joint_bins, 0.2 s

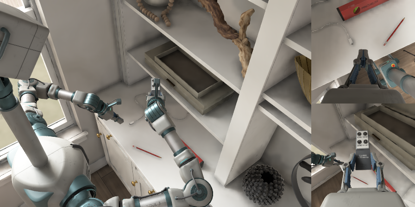R joints 92 33 -73 113 -116 55 38, 526 51 412, 55 66 -50, 77 -64 0, 41. L joints 42 71 -60 129 -129 54 31, 439 246 110, 49 -29 -82, -50 -86 1, 0. Torso joints 441. Base. Camera -32 -618 1356, 42 51 -75, 77 -64 0

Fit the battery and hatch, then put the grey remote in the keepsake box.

128 127 128 127 128 128 127 83 128 128 128 127 129 128 127 0 128 129 128 129
